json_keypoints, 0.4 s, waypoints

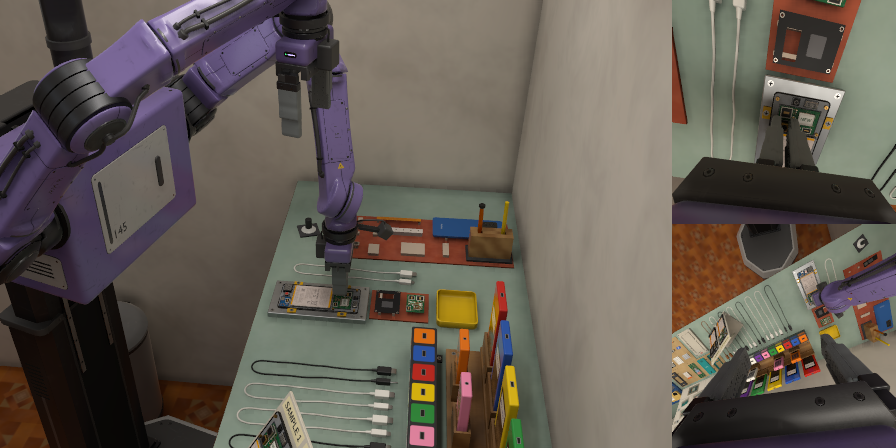R 420 60 493, 0 0 -100, 0 100 0, 94. L 406 225 37, 1 0 -100, 28 -96 0, 10. Base. Camera 837 -819 955, -32 76 -56, 92 39 0
{"right": {"points": [419.7, 59.8, 613.1, 419.7, 2.8, 493.1, 419.7, 116.8, 493.1]}, "left": {"points": [405.1, 224.1, 156.7, 409.9, 210.3, 36.7, 401.4, 239.0, 36.8]}, "base": [0.0, 0.0, 0.000]}

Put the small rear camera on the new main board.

{"right": {"points": [419.4, 59.8, 613.2, 419.4, 2.9, 493.2, 419.4, 116.9, 493.2]}, "left": {"points": [405.0, 224.1, 154.3, 409.6, 211.9, 34.3, 402.2, 237.1, 34.3]}}
